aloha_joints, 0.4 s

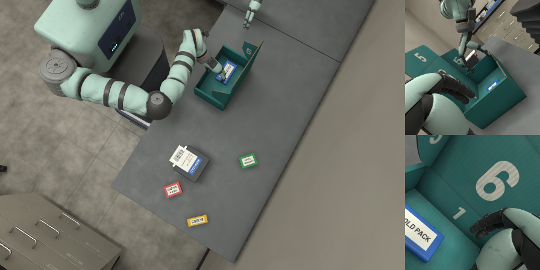R joints 95 10 -87 94 85 -111 150, 428 119 905, 0 1 -100, 99 -11 0, 70, tips 12 -2 104, 18 81 106, 4 80 105. L joints 24 67 -6 80 155 -108 -46, 441 385 939, 3 -31 -95, -10 94 -31, 70, tips 13 2 104, 17 -80 105, 4 -81 105. Torso joints 247. Base. Camera 597 -277 1888, -8 14 -99, 87 50 0
[0.427, 1.165, -0.109, 1.398, 2.714, -1.878, -0.806, 0.87, 0.013, 0.002, 0.104, 0.017, -0.080, 0.105, 0.004, -0.081, 0.105, 1.652, 0.178, -1.511, 1.639, 1.487, -1.929, 2.610, 0.87, 0.012, -0.002, 0.104, 0.018, 0.081, 0.106, 0.004, 0.080, 0.105, 0.247, 0.000, 0.000, 0.000]

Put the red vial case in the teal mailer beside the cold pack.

[0.428, 1.166, -0.108, 1.397, 2.714, -1.879, -0.806, 0.86, 0.013, 0.002, 0.104, 0.017, -0.080, 0.105, 0.004, -0.081, 0.105, 1.684, 0.436, -1.599, 2.032, 1.598, -2.030, 2.907, 0.88, 0.013, -0.002, 0.104, 0.018, 0.080, 0.105, 0.004, 0.081, 0.105, 0.246, 0.000, 0.000, 0.000]
